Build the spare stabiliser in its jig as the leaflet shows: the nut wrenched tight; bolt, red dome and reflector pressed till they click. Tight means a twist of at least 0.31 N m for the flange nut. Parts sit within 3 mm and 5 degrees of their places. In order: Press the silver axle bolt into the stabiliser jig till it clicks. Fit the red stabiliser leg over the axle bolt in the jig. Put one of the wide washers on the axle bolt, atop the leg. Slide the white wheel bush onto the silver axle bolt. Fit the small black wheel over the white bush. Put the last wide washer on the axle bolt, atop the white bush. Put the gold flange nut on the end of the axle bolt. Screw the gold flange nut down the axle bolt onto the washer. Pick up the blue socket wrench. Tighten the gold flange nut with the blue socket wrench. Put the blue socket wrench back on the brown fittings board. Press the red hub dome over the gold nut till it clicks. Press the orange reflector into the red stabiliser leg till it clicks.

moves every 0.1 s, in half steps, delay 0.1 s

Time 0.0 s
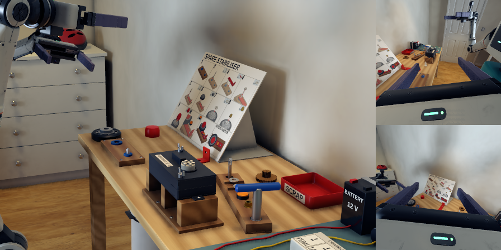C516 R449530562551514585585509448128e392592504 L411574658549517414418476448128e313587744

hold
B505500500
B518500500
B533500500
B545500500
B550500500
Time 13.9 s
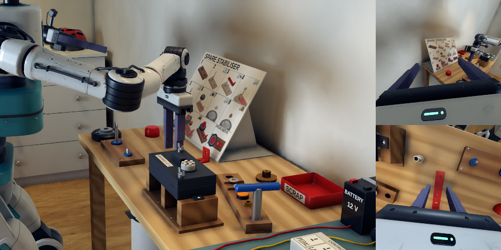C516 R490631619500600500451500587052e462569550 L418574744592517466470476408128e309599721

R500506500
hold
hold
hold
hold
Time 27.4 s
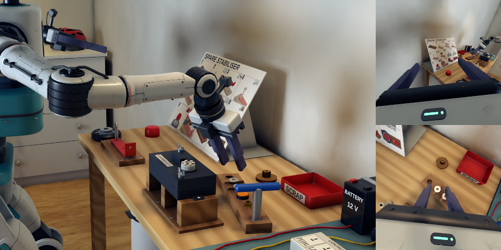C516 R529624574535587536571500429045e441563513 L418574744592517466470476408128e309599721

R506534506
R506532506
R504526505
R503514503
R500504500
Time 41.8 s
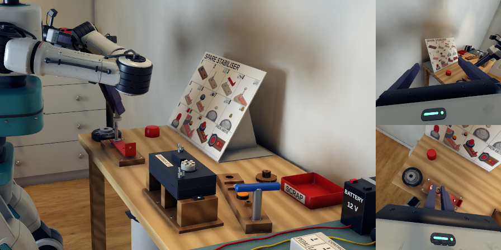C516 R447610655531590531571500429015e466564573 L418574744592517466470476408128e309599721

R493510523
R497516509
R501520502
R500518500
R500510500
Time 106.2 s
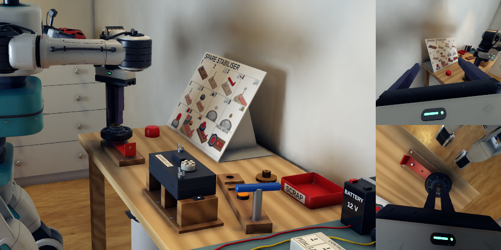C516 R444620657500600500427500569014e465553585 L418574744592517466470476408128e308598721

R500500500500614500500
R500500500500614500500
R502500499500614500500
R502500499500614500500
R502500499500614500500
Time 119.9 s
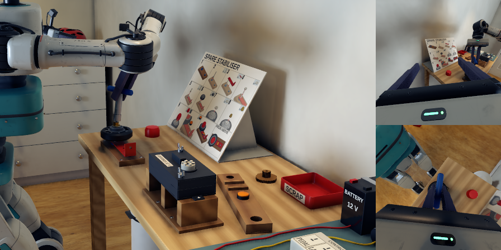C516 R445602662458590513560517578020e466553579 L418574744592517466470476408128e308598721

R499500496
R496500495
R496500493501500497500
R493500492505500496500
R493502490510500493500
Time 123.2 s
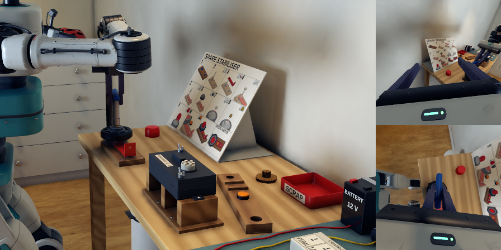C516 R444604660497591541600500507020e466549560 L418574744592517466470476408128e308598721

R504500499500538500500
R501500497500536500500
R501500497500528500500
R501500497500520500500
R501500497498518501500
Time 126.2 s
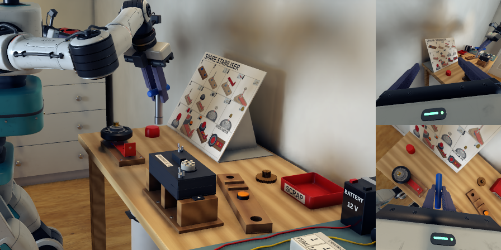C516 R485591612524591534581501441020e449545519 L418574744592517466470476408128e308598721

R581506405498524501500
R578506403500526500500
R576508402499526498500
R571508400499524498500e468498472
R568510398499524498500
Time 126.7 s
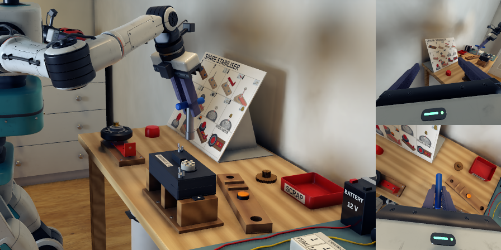C516 R506594584530591527565501424020e439547510 L418574744592517466470476408128e308598721

R565510395499524498500
R560510393500524500500
R557512389500524500500
R552516389497526499500
R546520389497526499500
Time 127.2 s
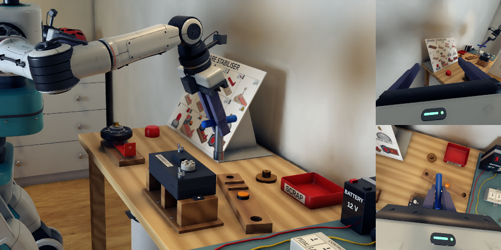C516 R522597554536591519545501411020e434549505 L418574744592517466470476408128e308598721

R539524387499526498500
R532530385500528500500
R525536387500528500500
R517544402497526499500
R513550422497520499500
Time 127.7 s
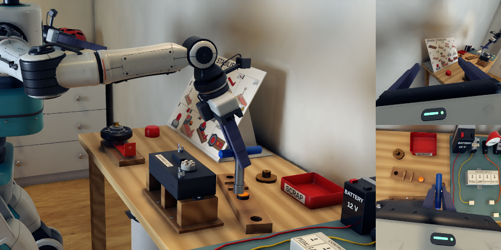C516 R530607523539591509521500402020e430551503 L418574744592517466470476408128e308598721

R507546456500512500500
R501538485
R499520498
hold
hold
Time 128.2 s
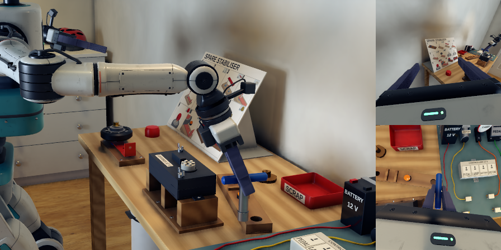C516 R531615517540591507516500401020e430553503 L418574744592517466470476408128e308598721

hold
hold
hold
R499498503
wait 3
R514500510e515494508
R526502521
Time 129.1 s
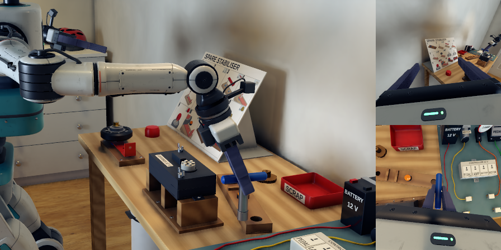C516 R531615517540591507516500401020e429553503 L418574744592517466470476408128e308598721

R532502528
R531504526
R523508520
R514512512
R508516504
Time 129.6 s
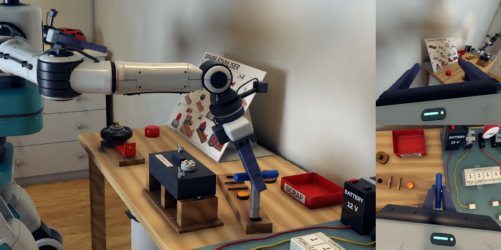C516 R539617524540592507516500401020e438553509 L418574744592517466470476408128e308598721

R501518502
R498524501
R499524498
R500516500
hold
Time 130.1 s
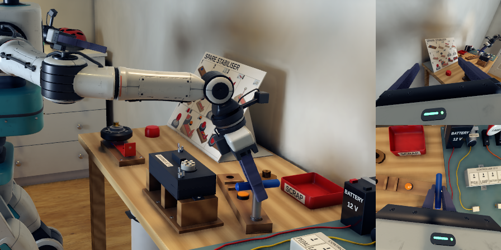C516 R539622524540591507516500401020e438555509 L418574744592517466470476408128e308598721

hold
hold
R500498500500500500518
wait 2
R500500500
hold
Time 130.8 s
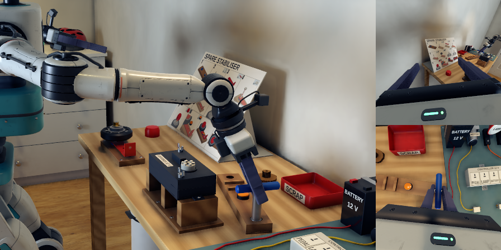C516 R539623524540591507516500401035e438555509 L418574744592517466470476408128e308598721

hold
hold
hold
hold
hold
R499500498
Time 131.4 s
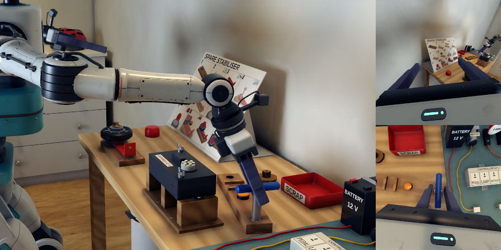C516 R539623524540591507516500401038e438555509 L418574744592517466470476408128e308598721

hold
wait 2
R500482500
R500460500
R497434505
R493422519500498500531
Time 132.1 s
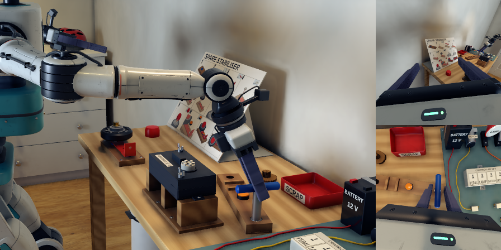C516 R539617524540591507516500401038e438553508 L418574744592517466470476408128e308598721

R480442555500492500500
R462476590500486500500
R453498608499482498500
R451506615501482497500
R451510616504482499500e503498501
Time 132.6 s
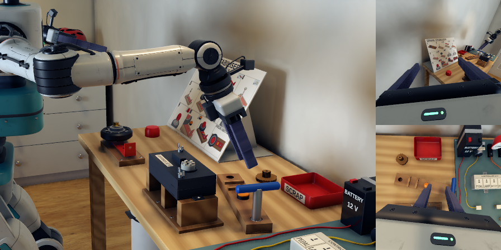C516 R531607545540591511527500404067e435551506 L418574744592517466470476408128e308598721

R452510618504482499500e511498507
R450508619502482499500e516498512
R449510617502482499500
R451508616502482499500
R449510617502480499500
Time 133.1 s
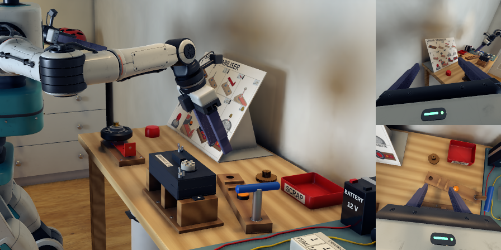C516 R519609575540590518541500409069e439551509 L418574744592517466470476408128e308598721

R449510617502480499500
R451510616504482499500
R451508616504482499500e544500553
R449508617501482497500
R449508615501482497500
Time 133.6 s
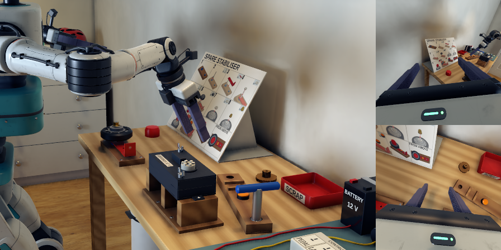C516 R505612607537589527557501418069e450553521 L418574744592517466470476408128e308598721

R449510615502482499500
R451508616504482499500
R451508616503482497500e536504585
R451508615501482497500
R449508615501482497500
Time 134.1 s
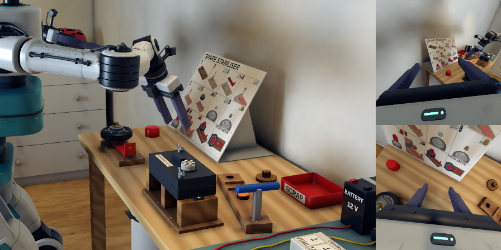C516 R492615640533588534570501429069e462555543 L418574744592517466470476408128e308598721

R449510615504482499500
R449510615504482499500
R449508617503482497500e503502602
R450510613501482497500e495504602
R456518600501484497500e488516588
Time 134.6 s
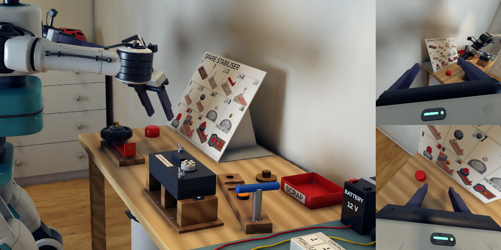C516 R478617673529587540581500442069e467557571 L418574744592517466470476408128e308598721

R464530583504486499500e485520572
R478536549502492499500
R493536517
R501522502502498499500
R502506499
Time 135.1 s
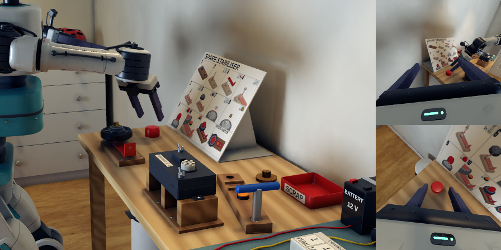C516 R470625691525587543587500450069e464562588 L418574744592517466470476408128e308598721

hold
hold
R502516508
R503532516
R503540516
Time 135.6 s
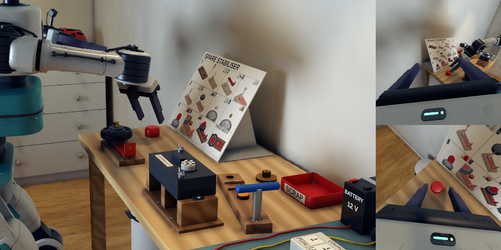C516 R470628692525586544587500451069e463564589 L418574744592517466470476408128e308598721

R506542513
R505540509
R504532507
R501518504
hold
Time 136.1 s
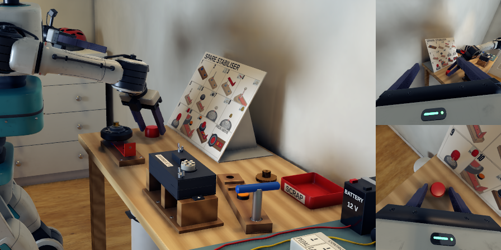C516 R471639695525586544587500451069e461569592 L418574744592517466470476408128e308598721

hold
R499500498500502500460
R500500500500502500460
R500500500500500500460
hold
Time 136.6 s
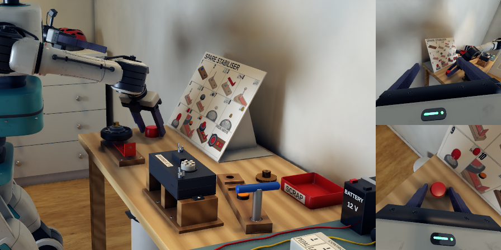C516 R471639695526586544587500450069e461569592 L418574744592517466470476408128e308598721

R500500500500500500460
R500500500500500500460
R500500500500500500490
R500500500500500500490
R500500500500500500490
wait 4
R500482500
R499460496
R491444484
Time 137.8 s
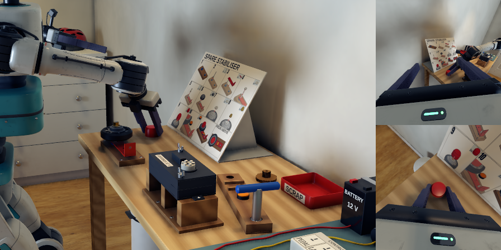C516 R471636695526586544587500450050e462567591 L418574744592517466470476408128e308598721

R478436469
R462434447
R447436427
R441436416e516458438
R441440414
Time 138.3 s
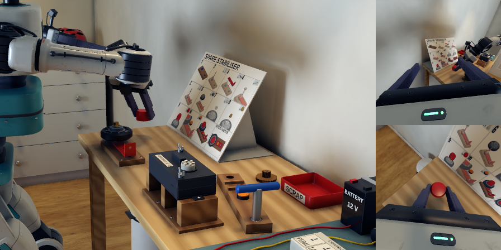C516 R463620684526586545587500450050e465560582 L418574744592517466470476408128e308598721

R443454420
R450472430
R469500457
R488524483
R497524497
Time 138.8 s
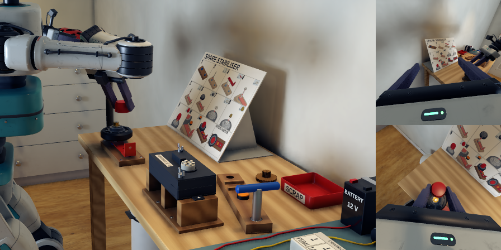C516 R449611665526586544587500450050e467555568 L418574744592517466470476408128e308598721

hold
hold
hold
R497500490503500503500
R493502479507500508500
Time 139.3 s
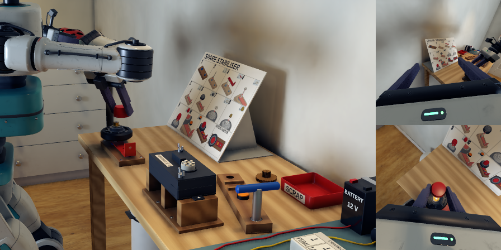C516 R449613664525586545587501450050e467556567 L418574744592517466470476408128e308598721

R489504472508500512500
R489508472506500513500
R492514482506500511500
R497522490504500507500
R499524496501500504500
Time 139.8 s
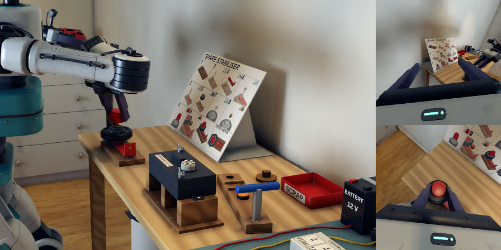C516 R446616658516585550586513450050e465561555 L418574744592517466470476408128e308598721

R499522498501500504500
R500514500
R500508500
R495504504
R491502505499500498500
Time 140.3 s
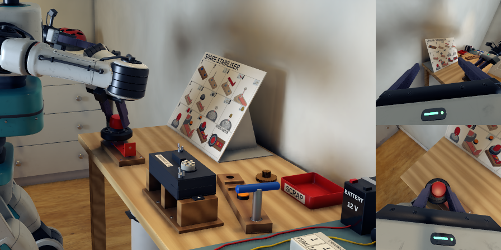C516 R446620658515585551586514451050e464564554 L418574744592517466470476408128e308598721

R491500505499500496500
R493500504496500493500
R495502504494500487500
R497504503493498485500e505484536
R500504500494498489500
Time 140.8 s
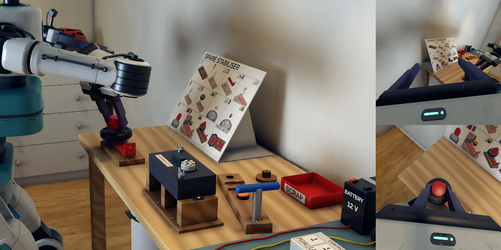C516 R445620659522585547586505450050e465563560 L418574744592517466470476408128e308598721

R502506499496498495500
R503510497497500497500
R503510497
R502506499
hold
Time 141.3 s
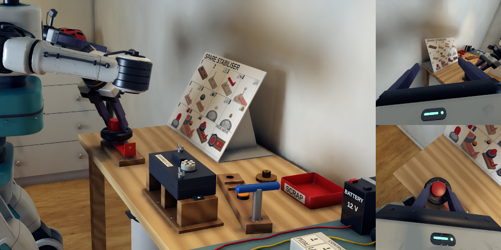C516 R445622659526586544587500450050e466562564 L418574744592517466470476408128e308598721

hold
R501510502
R501520502
R501526502
R503530503
R503530503
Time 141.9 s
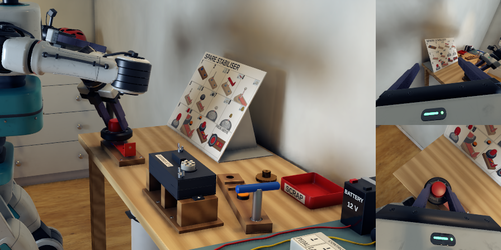C516 R445623659526585545587500450050e466563564 L418574744592517466470476408128e308598721

hold
R503520501
R502512499
R502504499
R499496498
hold
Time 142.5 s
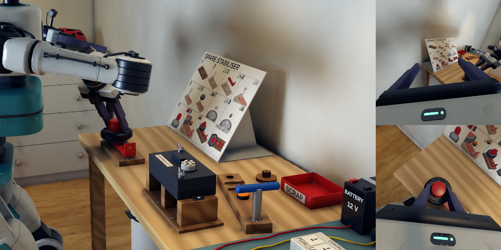C516 R445623659526586545587500450050e466563564 L418574744592517466470476408128e308598721

R500496500
hold
hold
R500502500500500500512
R500504500
R500504500
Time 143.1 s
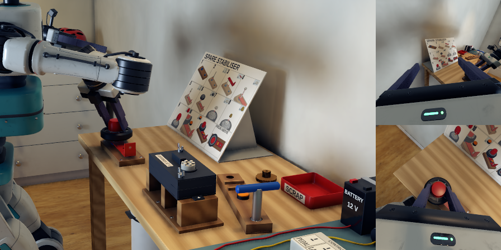C516 R445623659525586544587500450050e466563564 L418574744592517466470476408128e308598721

hold
hold
hold
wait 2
R500482500
R503462497500500500486
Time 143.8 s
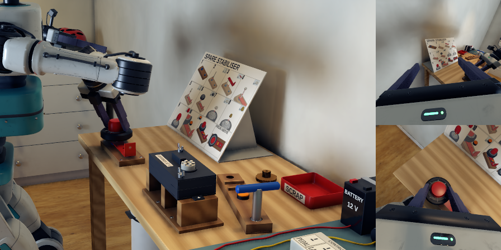C516 R445623659526586544587500450062e466563564 L418574744592517466470476408128e308598721

R513448483500502500500
R529444466500504500500
R552464439499508503500
R572490416497512503500e477484390
R579504407497514503500e466488387
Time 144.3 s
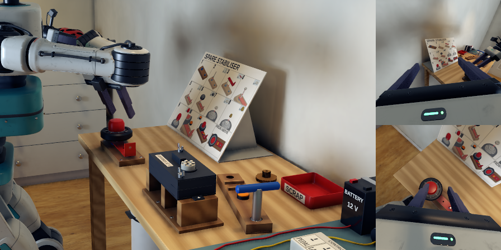C516 R452611651527586543585500447062e465556553 L418574744592517466470476408128e308598721

R579506407498514501500e456494390
R578506408498514501500e450496403
R578506408497514503500e449492412
R579506407497514503500
R579504407496514501500
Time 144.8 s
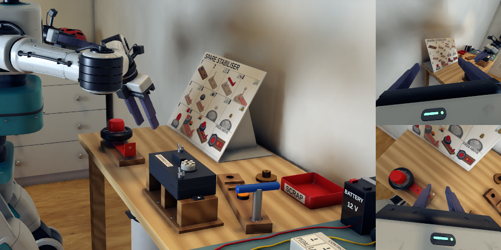C516 R473612624530588538577501437048e452553524 L418574744592517466470476408128e308598721

R579504407496514501500
R578506408496514501500
R579506407496514501500
R579506407496512501500e471492474
R579506407498512501500
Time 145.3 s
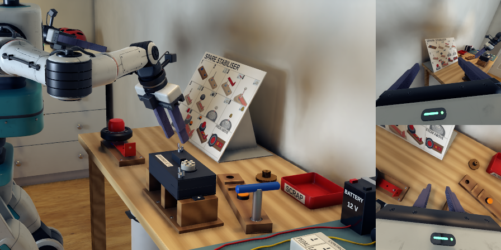C516 R495614598532589531568501427048e439553510 L418574744592517466470476408128e308599722

R579506405498514501500
R577506406497514503500
R578504408496514501500
R578504408496514501500
R576506410496514501500
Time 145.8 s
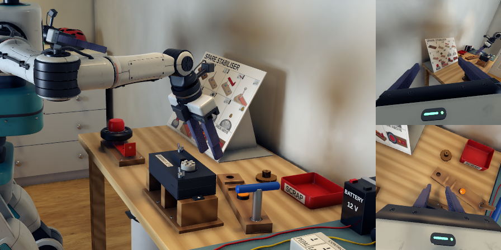C516 R517615572534591526559501419048e436553507 L418574744592517466470476408128e308598721

R567518422498512501500
R555530436498510501500
R534534462497506499500e511500509
R512532486e503502503
R501518497
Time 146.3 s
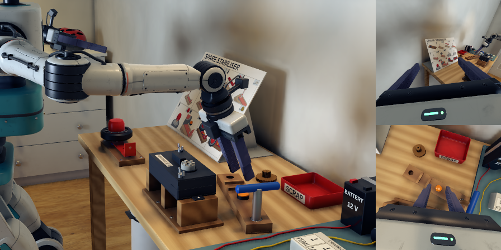C516 R533621552534592521551501414048e440554510 L418574744592517466470476408128e308598721

R500508500
hold
hold
R503512501
R505524503
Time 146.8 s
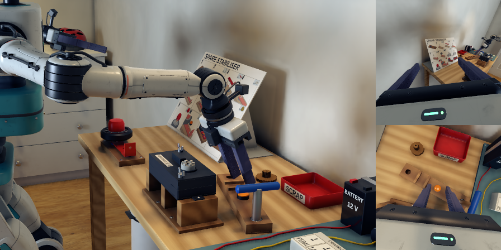C516 R533624552535591520551500414048e440555510 L418574744592517466470476408128e308598721

R506534504
R506536504
R506530504
R503524503
R503514501
